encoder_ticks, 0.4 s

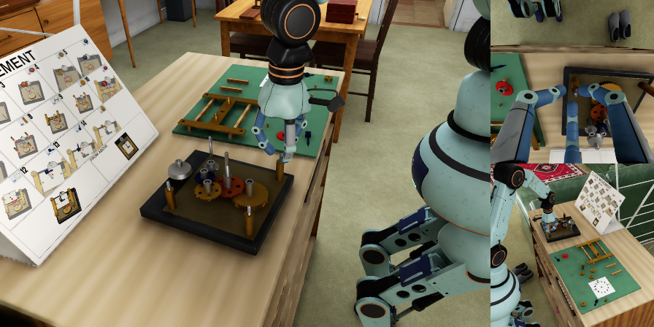R joints -31 18 116 -6 40 -23, 352 224 94, 0 0 -100, 52 85 0, 23, tips 0 -20 146, 17 10 146, -17 10 146. Torso joints 268. Base. Camera 240 786 500, 25 -75 -61, -95 -31 -1
1690,2249,3363,1975,2503,1792,23,0,-20,146,17,10,146,-17,10,146,268,0,0,2048

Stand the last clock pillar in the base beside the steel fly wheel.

1810,2187,3381,2001,2538,1780,23,0,-19,146,17,10,146,-17,10,146,268,0,0,2048
